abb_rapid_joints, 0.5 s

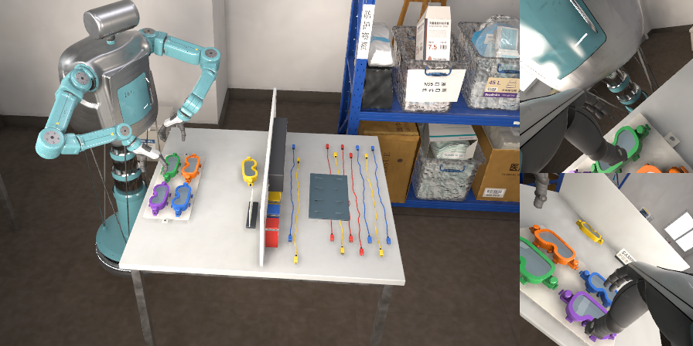R joints 44 69 -74 138 25 -59 57, 350 -212 142, 0 0 -100, 93 38 0, 71, tips 15 4 125, 21 89 125, 4 89 125. L joints 82 20 -104 99 114 -69 -88, 290 31 143, 0 0 -100, 93 38 0, 70, tips 15 -4 125, 21 -89 126, 4 -89 125. Torso joints 389. Base. Camera 1545 -1636 1483, -35 72 -60, 90 44 1
T_ROB_R: MoveAbsJ [44.3,69.0,-73.9,137.8,24.9,-58.6,57.2], vmax, fine, tool0;
T_ROB_R: g_MoveTo 70.6;
T_ROB_R: Set_thumb [15.0,3.7,124.8];
T_ROB_R: Set_index [21.1,89.2,125.4];
T_ROB_R: Set_middle [4.1,89.4,125.4];
T_ROB_L: MoveAbsJ [81.9,19.9,-104.0,98.8,114.2,-68.7,-88.0], vmax, fine, tool0;
T_ROB_L: g_MoveTo 69.9;
T_ROB_L: Set_thumb [14.8,-4.2,124.6];
T_ROB_L: Set_index [21.1,-88.8,125.8];
T_ROB_L: Set_middle [4.0,-89.3,125.2];
Set_torso [388.6];
Set_base [0.0,0.0,0.0];

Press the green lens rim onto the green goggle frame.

Stop;
